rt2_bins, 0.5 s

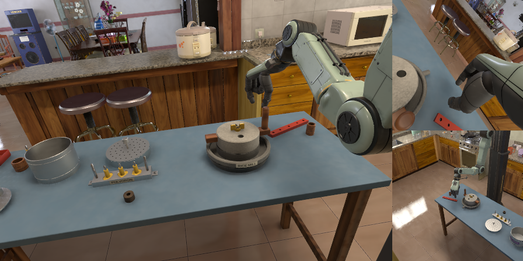R 567 192 136, 2 -1 -100, 73 68 1, 21, tips 19 28 149, 20 84 150, 8 53 89, -13 49 79. Camera -235 251 479, 85 19 -49, 17 -98 -9

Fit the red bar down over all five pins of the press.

0 154 51 82 131 132 115 208 128 128 128 128 128 128 128 128 128 128 128 128
